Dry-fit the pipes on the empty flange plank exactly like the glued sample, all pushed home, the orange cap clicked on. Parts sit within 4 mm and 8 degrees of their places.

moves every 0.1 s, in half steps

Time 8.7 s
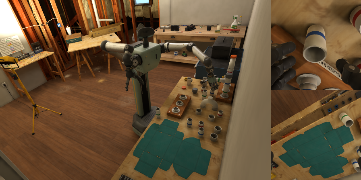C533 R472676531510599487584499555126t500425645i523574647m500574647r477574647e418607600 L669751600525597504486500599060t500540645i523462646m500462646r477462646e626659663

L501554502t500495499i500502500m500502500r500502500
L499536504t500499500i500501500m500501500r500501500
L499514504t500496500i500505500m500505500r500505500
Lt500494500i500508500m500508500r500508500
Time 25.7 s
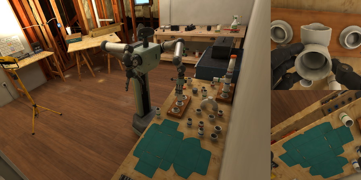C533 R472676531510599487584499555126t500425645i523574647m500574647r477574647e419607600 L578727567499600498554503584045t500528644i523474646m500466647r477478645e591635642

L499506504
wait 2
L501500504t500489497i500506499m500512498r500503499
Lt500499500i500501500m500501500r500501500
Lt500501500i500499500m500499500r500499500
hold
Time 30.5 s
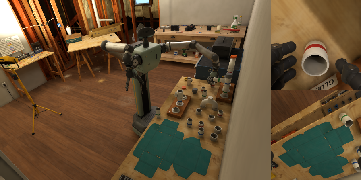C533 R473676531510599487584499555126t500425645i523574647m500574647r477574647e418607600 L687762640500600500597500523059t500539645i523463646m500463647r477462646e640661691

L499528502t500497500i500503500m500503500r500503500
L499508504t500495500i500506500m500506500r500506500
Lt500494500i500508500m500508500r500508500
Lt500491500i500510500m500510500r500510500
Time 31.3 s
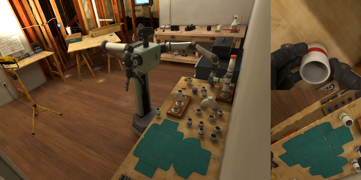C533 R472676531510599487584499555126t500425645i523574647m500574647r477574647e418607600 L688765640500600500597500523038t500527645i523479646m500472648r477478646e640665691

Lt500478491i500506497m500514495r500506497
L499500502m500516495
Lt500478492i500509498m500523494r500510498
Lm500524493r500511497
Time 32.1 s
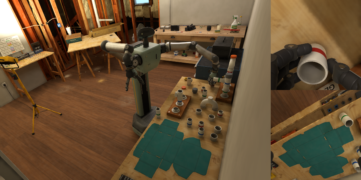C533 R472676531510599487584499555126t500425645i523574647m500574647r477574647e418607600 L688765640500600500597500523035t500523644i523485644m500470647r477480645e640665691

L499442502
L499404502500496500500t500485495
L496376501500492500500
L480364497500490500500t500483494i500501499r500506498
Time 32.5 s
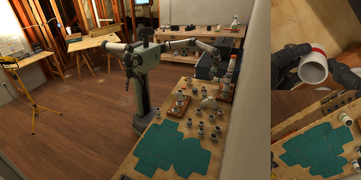C533 R473676531510599487584499555126t500425645i523574647m500574647r477574647e418607600 L687742640500600499596500528036t500524644i523485645m500471647r477480646e640655694

L460372493500488500500t500481493i500502499m500521494r500508497e487426512
L427410484499482502500t500479492i500503499m500523494r500509497e485426521
L393450474499474502500t500478491i500503499m500523493e489446526
L373490472501472502500r500509497e493472521
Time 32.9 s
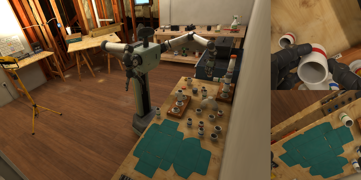C533 R472676531510599487584499555126t500425645i523574647m500574647r477574647e418607600 L673726636500600498592501539035t500524644i523486644m500471647r477480645e637640700

L368516467501474502500e498490507
L368530467499476502500e500504494
L368532467499476502500e502512485
L370530468499476502500e501516473
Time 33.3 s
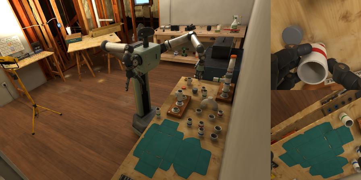C533 R472676531510599487584499555126t500425645i523574647m500574647r477574647e419607600 L645731628500600498583501556035t500524644i523486644m500471647r477480645e637640700

R499498502 L367530465497476503500e496516457
L370532460497474503500e490516443
L373532449499474502500e482516424
L383530434499474502500e473520406
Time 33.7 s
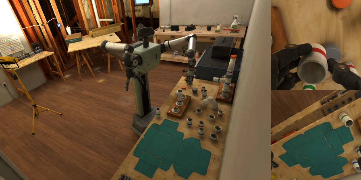C533 R472676531510599487584499555126t500425645i523574647m500574647r477574647e419607600 L614739617499600497570503572035t500524644i523486644m500471647r477480645e635643688

L392532421499474502500e461524395
L406530410497474503500e454526397
L422526410497478503500e447528403
L443520425499484502500e450524421
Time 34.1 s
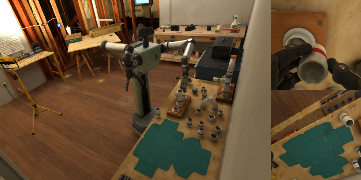C533 R472676530510599487584499555126t500425645i523574647m500574647r477574647e418607600 L595746597498600496556505583035t500524644i523486644m500471647r477480645e625648666

L462514448498488501500
L480506474t500481493i500502499r500508497
L495500495498498501500t500486495i500499500m500520494r500505498
hold
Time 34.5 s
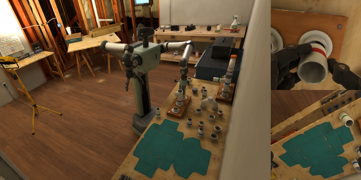C533 R472676531510599487584499555126t500425645i523574647m500574647r477574647e418607600 L591747592498600495552505585035t500524644i523485644m500471647r477480645e620650658

hold
Lt500486496
hold
L501500502
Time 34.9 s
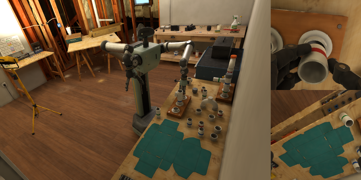C533 R472676531510599487584499555126t500425645i523574647m500574647r477574647e418607600 L591747592498600495553505585036t500525644i523485644m500471647r477480645e621650659

L501506502
L501510502
L500510500
L500508500
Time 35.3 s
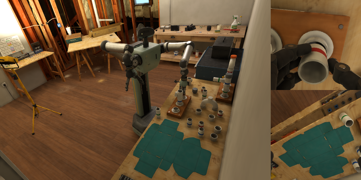C533 R472676531510599487584499555126t500425645i523574647m500574647r477574647e418607600 L591749591498600495553505585036t500525645i523485644m500471647r477480645e620652658

L501510502
L501510504
L499510504
L501510502
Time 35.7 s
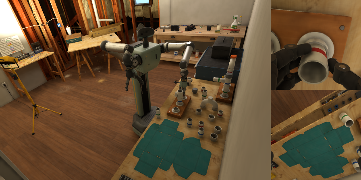C533 R472676531510599487584499555126t500425645i523574647m500574647r477574647e418607600 L591751591498600495553505585036t500525645i523485644m500471647r477480645e620653658

L501510502
L501508502
L501510504
L501510504
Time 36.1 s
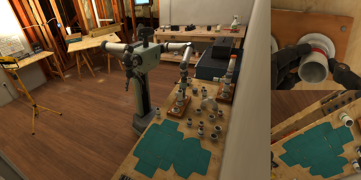C533 R472676531510599487584499555126t500425645i523574647m500574647r477574647e418607600 L591754591498600495553505585036t500525645i523485644m500471647r477480645e620655657

hold
L501502504502500499500t500484495i500501500r500505499
Lt500481493i500503499m500521493r500506498
Lt500479492i500504499m500523493r500508498
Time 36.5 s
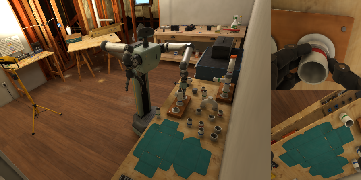C533 R472676531510599487584499555126t500425645i523574647m500574647r477574647e418607600 L591754591498600496553505585035t500524644i523485644m500471647r477480645e620655657

L501498502t500478492r500509498
hold
Lm500524493
hold
Lt500482494m500519495r500507498
Lt500492498i500501500m500509498r500503499
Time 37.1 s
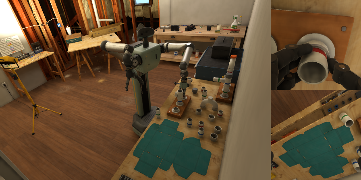C533 R472676531510599487584499555126t500425645i523574647m500574647r477574647e418607600 L591754591498600496553504585035t500524644i523486644m500471647r477480646e620655657

Lt500501500i500499500m500500501r500499500
Lm500499500
Li500499500r500499500
Lt500501500i500499500m500499500r500499500
Lt500502500i500497500m500498500r500498500
Lt500506500i500490501m500494499r500492500
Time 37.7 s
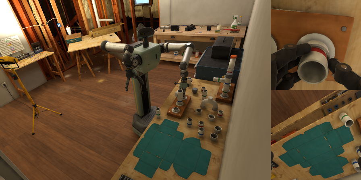C533 R472676531510599487584499555126t500425645i523574647m500574647r477574647e418607600 L591754591498600496553504585041t500527645i523484644m500468648r477478646e620655657

Lt500508500i500483501r500489500
Lt500506500i500487501m500497499r500491500
Lt500503500i500492501m500501500r500496501
Li500497501
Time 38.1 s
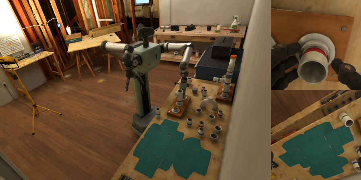C533 R472676531510599487584499555126t500425645i523574647m500574647r477574647e418607600 L591754591498600496553505585051t500533645i523469646m500465647r477468646e620655657

Lt500502500i500497501m500501500r500498500
L499478504500502500500t500506500i500494501m500497500r500495500
L499450504500506500500m500497500
L506414513500512500500m500498500r500496500e502442520
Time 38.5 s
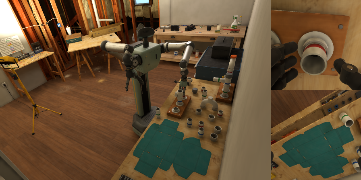C533 R472676530510599487584499555126t500425645i523574647m500574647r477574647e418607600 L591747591498600496555504583056t500537645i523464647m500463647r477465647e620652657

L513386525500520500500t500501500i500499500m500501500r500499500e500410535
L526400555499540498500t500504500i500497500m500498500r500496500e512414557
L541436586499564498500t500507500i500493500m500494500r500493500e531438579
L556478607501574498500
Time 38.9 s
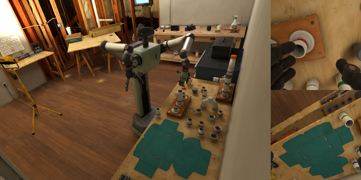C533 R472676531510599487584498555126t500425645i523574647m500574647r477574647e418607600 L598730605498600496581504558063t500541645i523460647m500460647r477460647e624635670

L565510619501576498500
L564528623503574497500
L564532623503574497500e540506605
L562532624501574498500e531508608
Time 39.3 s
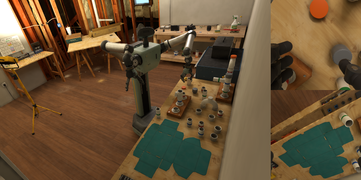C533 R472676531510599487584498555126t500425645i523574647m500574647r477574647e418607600 L611736631498600498600502507069t500544645i523457647m500458647r477457646e634635694

L560532624501572498500e526516611
L562532622503572497500e522524612
L560530616503568497500e514532608
L548526596501556498500e509540597
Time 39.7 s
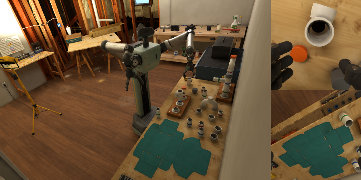C533 R472676531510599487584498555126t500425645i523574647m500574647r477574647e418607600 L623743656499600499590500457069t500544645i523457647m500458647r477457646e638640720

L532518568502542499500e506542571
L517510539502524499500
L506502515
L501498502
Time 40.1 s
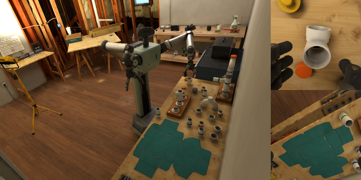C533 R472676531510599487584499555126t500425645i523574647m500574647r477574647e419607600 L627745663499600499583500444069t500544645i523457647m500458647r477457646e639646731

hold
hold
L498514501
L499532498500502500500t500498500i500501500m500501500r500501500
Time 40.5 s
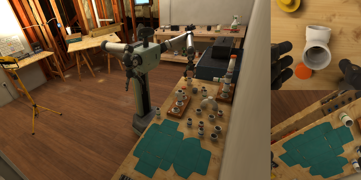C533 R472676531510599487584499555126t500425645i523574647m500574647r477574647e419607600 L627746663500600500583500444069t500544645i523457647m500458647r477457646e639646730

L499540498
L499540498t500493500i500503500m500503500r500503500
L499526498t500498500i500502500m500502500
L498510501t500495500i500505500m500505500r500505500
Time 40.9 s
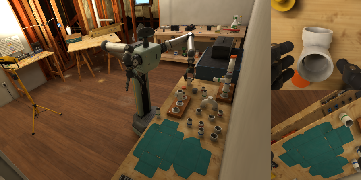C533 R473676531510599487584499555126t500425645i523574647m500574647r477574647e419607600 L627754662499600500583501444064t500541645i523459647m500459647r477459646e640650727

L499500502t500494500i500508500m500508500r500508500
Lt500490500i500510500m500511500r500510500
Lt500488500i500512500m500512500r500512500
Lt500488500i500512500m500512500r500512500
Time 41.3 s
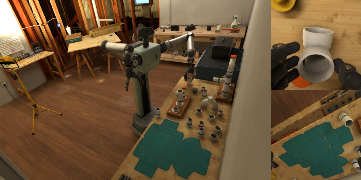C533 R472676531510599487584499555126t500425645i523574647m500574647r477574647e419607600 L627754662500600500583500443047t500533645i523470647m500468647r477470647e640650727

Lt500495499i500502499m500503499r500501499
Lt500487496i500503498m500508497r500503498
Lt500478492i500506497m500514496r500506498
Lt500478492i500508498m500516496r500508498
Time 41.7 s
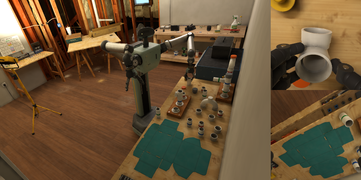C533 R472676531510599487584499555126t500425645i523574647m500574647r477574647e419607600 L627754662500600500583500444045t500529644i523476645m500466647r477473645e640650727

Lt500477492i500510498m500522495r500511498
Lm500523495r500512498
Lr500512497
Li500506499m500523495
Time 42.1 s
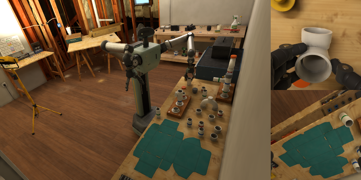C533 R472676531510599487584499555126t500425645i523574647m500574647r477574647e419607600 L627754662500600500583500443045t500528644i523478645m500466647r477474646e640650727

L498498501t500477493
L495480497
L492456488500498500500
L478442460500476500500
